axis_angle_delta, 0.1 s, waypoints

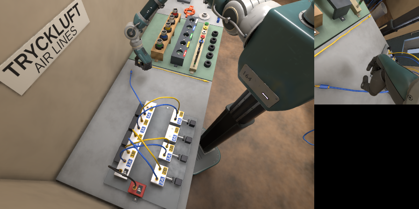R 305 -472 132, 38 3 -93, -71 65 -27, 7, tips 18 31 107, 18 63 108, 6 43 74, -10 40 66, -22 39 59. Base. Camera 476 132 821, -20 -43 -88, -92 40 2

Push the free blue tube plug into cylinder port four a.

position: 2.5 -4.3 -3.0; rotation: -0.76 0.39 0.52 11.7; gripper: 0.7; thumb: 0.0 0.0 0.0; index: 0.0 0.0 0.0; middle: 0.0 0.0 0.0; ring: 0.0 0.0 0.0; little: 0.0 0.0 0.0
base: 0.0 0.0 0.0
